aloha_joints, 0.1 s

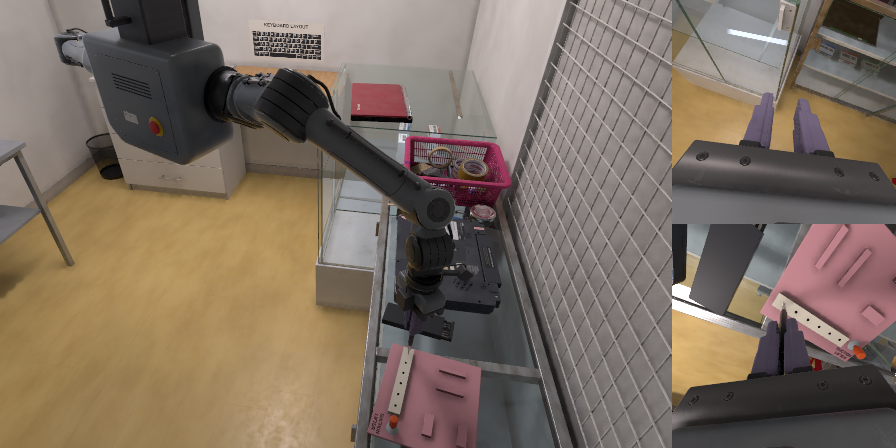R joints 57 134 -108 85 -49 26 -100, -86 -759 1063, 0 0 -100, -54 -84 0, 9. L joints 60 83 -64 123 -43 9 -105, 477 258 1164, 43 -61 -67, -82 -57 0, 26. Torso joints 545. Base. Camera -663 -917 1758, 68 42 -60, 53 -84 2
[1.050, 1.445, -1.112, 2.139, -0.746, 0.151, -1.825, 0.28, 0.991, 2.341, -1.879, 1.489, -0.853, 0.447, -1.754, 0.09, 0.545, 0.000, 0.000, 0.000]

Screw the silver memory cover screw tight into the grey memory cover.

[1.051, 1.445, -1.111, 2.140, -0.747, 0.151, -1.824, 0.28, 0.980, 2.346, -1.866, 1.495, -0.857, 0.451, -1.756, 0.00, 0.544, 0.000, 0.000, 0.000]
